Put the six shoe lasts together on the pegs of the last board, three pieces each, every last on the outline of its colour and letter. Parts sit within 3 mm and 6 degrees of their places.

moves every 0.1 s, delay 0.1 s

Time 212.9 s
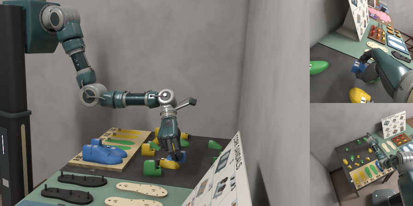C512 R523605518530595494479501402030t515524624i524569625m507570625r490540558l479541553e436562570

R472496515500465500500
R473498514500465500500
R473499515500465500500r499502499
R473500515500465500500
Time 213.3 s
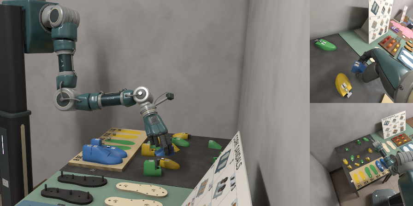C512 R512603524529595509528500404030t515524624i524569625m507570625r490541556l478541551e411566563

R473500515501465500500e452484460
R473500515501465500500e456477455
R473500515501465500500
R474501516501465500500
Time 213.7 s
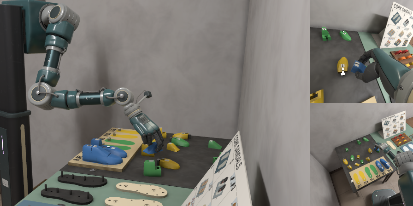C512 R501603531521596521570500428030t515524624i524569625m507570625r490543556l478541551e391561548

R474501516501465500500
R474500516501465500500
R474500516501465500500
R475500516501465500500
